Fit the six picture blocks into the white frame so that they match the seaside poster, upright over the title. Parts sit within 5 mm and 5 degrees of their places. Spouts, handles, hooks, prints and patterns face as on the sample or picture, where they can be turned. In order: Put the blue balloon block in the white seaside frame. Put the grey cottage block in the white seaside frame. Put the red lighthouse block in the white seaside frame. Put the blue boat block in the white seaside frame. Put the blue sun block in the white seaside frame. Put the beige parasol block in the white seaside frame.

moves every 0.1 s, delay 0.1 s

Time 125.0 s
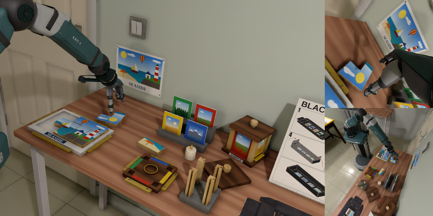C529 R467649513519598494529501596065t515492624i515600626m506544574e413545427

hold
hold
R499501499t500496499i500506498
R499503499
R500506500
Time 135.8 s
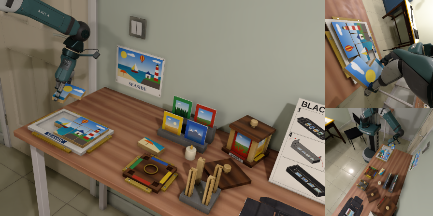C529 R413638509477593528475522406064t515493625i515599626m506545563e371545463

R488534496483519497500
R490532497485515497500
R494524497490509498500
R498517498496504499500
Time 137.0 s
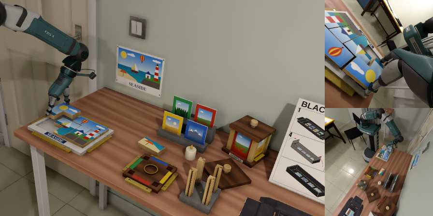C529 R408656508487599511452503412064t515493625i515599626m506545563e374559471

R500504498
R501501496
R501500495501500500500
R501500496
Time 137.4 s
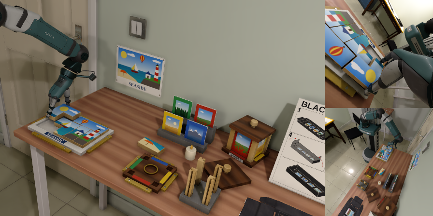C529 R408657508486598511453504412064t515493624i515599626m506545563e374559471

R501505498
R500510500
R499511500
R499509500
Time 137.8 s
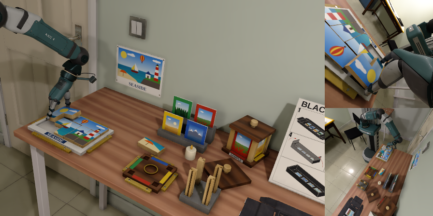C529 R409659507486598512453504412064t516493624i514599626m506545563e375560471

R500508500
R500508501
R500506501
R501505501t499513502i503487503
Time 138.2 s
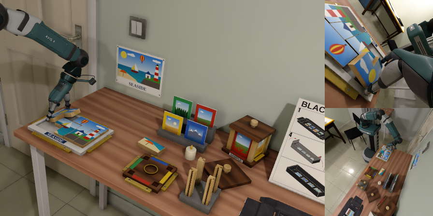C529 R408661507486598511453503412064t516493624i513600625m506545563e375561472

hold
Rt498513502
R501505500
hold
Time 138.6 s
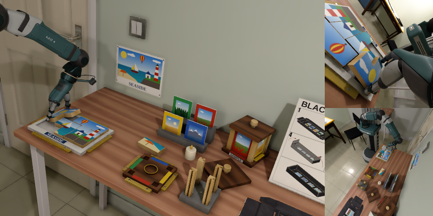C529 R408662507486598511453503412064t516494624i514600625m506545563e375562472

hold
R500499500
R499497500500500499500
R499497499500501499500
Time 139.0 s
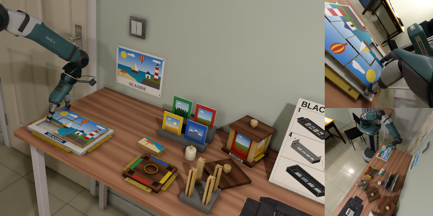C529 R408662507486598512453504412064t515494624i515600626m506545563e375562472

R498498499500501499500
R498500499500501499500
R499501500
R500502500
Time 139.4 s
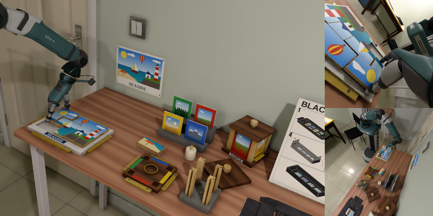C529 R408662506488599511451504413063t514494624i516600626m506545563e375561471

hold
R500501500
hold
Rt501512502
hold
R500501500500500500500t501509502i499490502
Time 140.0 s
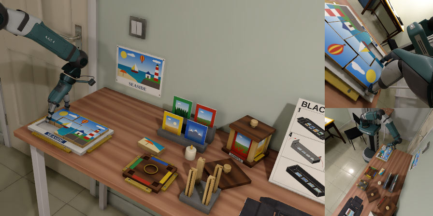C529 R408662507488599511451504413064t514493624i516600626m506545563e375561472

Rt500503501i500497501
Rt500499500i500501500
R500500500t500498499i501503499
R500499500t500497499
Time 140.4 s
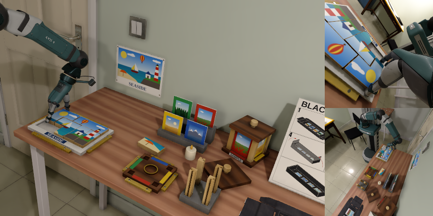C529 R408662507487599511451503413066t514492624i516601625m506545563e375562472

R500496500
R500492499i500503499
R500486499
R500483499t500499500m500499504
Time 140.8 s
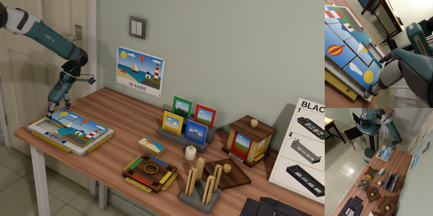C529 R408660507488599511451504413068t514489623i516601626m506545563e374560471

R500488500i499504499m500498507
Rt501499500m500499509
Ri499503499
Rm500501504
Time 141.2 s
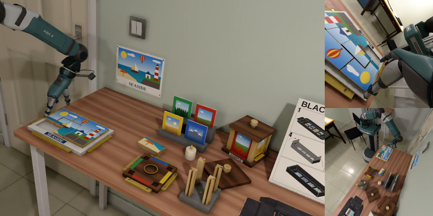C529 R408656507488599511451504413071t515488623i516604624m506543571e374558470

R500499499t500505501i500491501m500500503
R500497499502498501500t500511501i500489501m500500502
R502494498505494501500t500513501i500487501
R507491496511490502500t500513500i500488500
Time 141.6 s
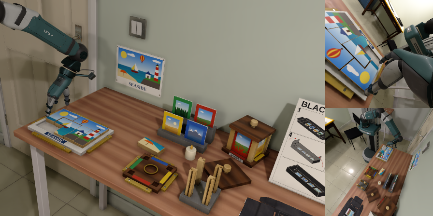C529 R408656506487598512452504412062t515493624i515597625m506543574e374557470

R513488493515485502500t500511500i500494500
R519488490518482502500t500506500i500495500
R524489489519480501500t500503500i500497500
R528490488519478500500t500506500i500492500m500500499
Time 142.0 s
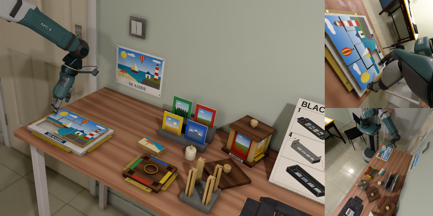C529 R414651504478593531474525407043t515507624i515587625m506543574e374549464

R530492487518477498500t500503500i500497500m499500500
R532494487517477496500t500501500i500501500
R533494487516476495500m500500501
R534495487514476494500
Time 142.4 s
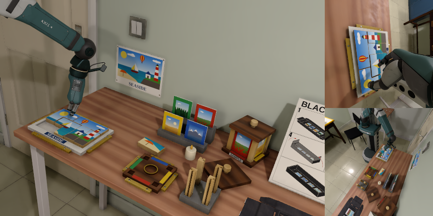C529 R427647499468583545506549413039t515510624i515583625m506543574e377544455

R535496488513475492500
R535497488511475491500
R535497488509474490500
R535497488508474490500
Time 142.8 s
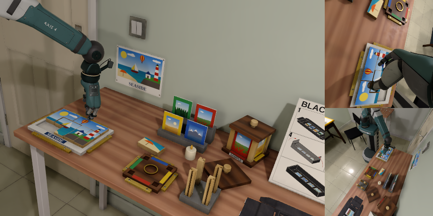C529 R442645493459579546541561432040t515509624i515585625m506543575e381543448

R534497488506474489500
R534498489505474488500
R533498489503474487500
R533498489502474487500
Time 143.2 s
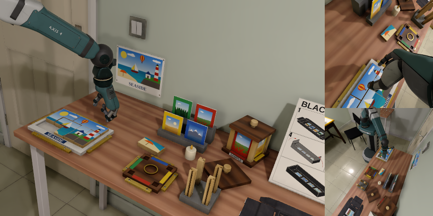C529 R457644488457583536573556460040t515509624i515585625m506543575e385545444

R532498489500475487500
R531499490499475486500
R530499490498475486500
R529500490496475486500
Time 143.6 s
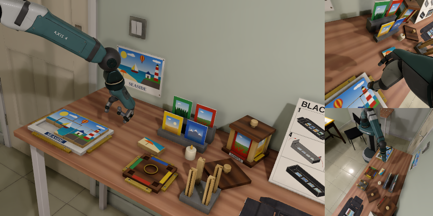C529 R471644484463591520591539491040t515509624i515585625m506543575e389549441

R529500490495475485500
R527501491494476485500
R526501492493476485500
R525501492492477485500
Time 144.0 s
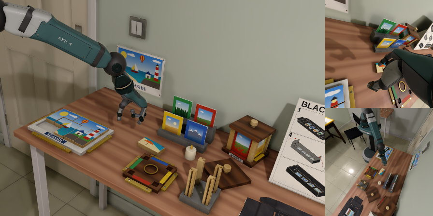C529 R484645479479598501595520523040t515509624i515585625m506543575e392552440

R524503491491477485500
R522503491490477484500
R521504492489478484500
R518505493488479484500
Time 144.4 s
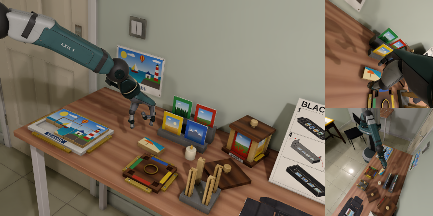C529 R495646475504599484585505553040t515509624i515585625m506543575e394555438

R516506494487480484500
R513506495487481485500
R509507496488484487500
R504506498491488490500
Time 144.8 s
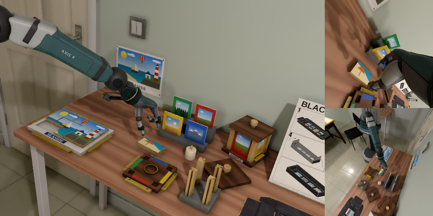C529 R502648473532590472566500575040t515509624i515585625m506543575e395557438

R501504499495493493500
R500502500498497497500
hold
hold
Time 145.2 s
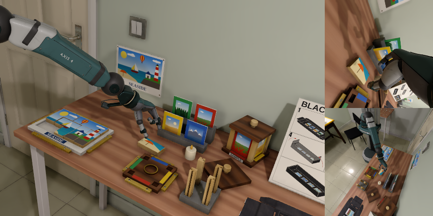C529 R504649472542585469559500581040t515509624i515585625m506543575e395558438

R499500500500500500500
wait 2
R500504500
R500510499
R500516499
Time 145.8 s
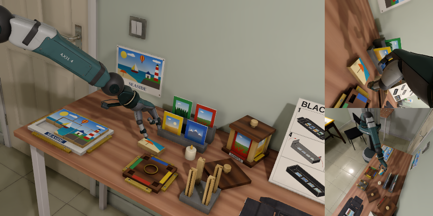C529 R503649472542585469559500581040t515509624i515585625m506543575e395558438

R500518500
R500519500
R500519500
R500517500
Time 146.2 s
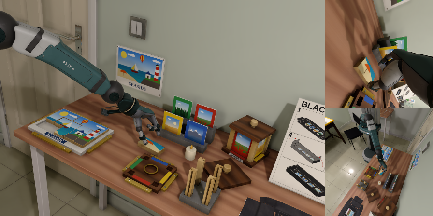C529 R503657472542585469559500581040t515509624i515585625m506543575e397562439

R499514500
R499509500
R500506500
R500503500
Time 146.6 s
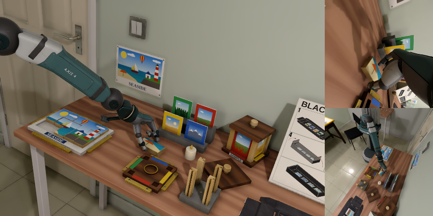C529 R503663472542585469559500581040t515509624i515585625m506543575e398566439

hold
hold
hold
Rt500505500i500495500
hold
